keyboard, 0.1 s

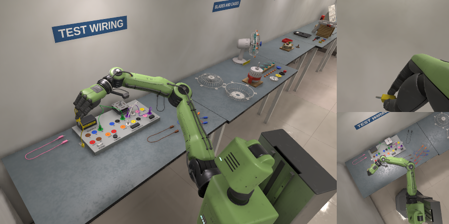R -289 552 661, -55 70 -46, -16 -62 -76, 2, tips 16 33 124, 17 55 125, 6 45 62, -10 43 56. Base. Camera 957, 5 61 79, 100 -9 0

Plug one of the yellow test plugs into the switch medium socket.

> d3 r2 w1 x2 B -21 0 -0.7
